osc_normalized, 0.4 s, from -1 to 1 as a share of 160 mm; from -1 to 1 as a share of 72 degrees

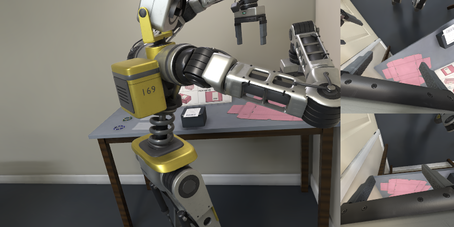R 402 -250 257, 21 21 -95, -79 61 -3, 110. L 400 -50 424, 0 0 -100, 0 100 0, 110. Base. Camera -359 -805 571, 41 84 -35, 86 -49 -17

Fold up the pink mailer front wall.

[0.005, 0.004, -0.005, 0.000, 0.000, 0.000, -1.00, 0.000, 0.000, 0.000, 0.000, 0.000, 0.000, -1.00, 0.240, 0.011, 0.089]
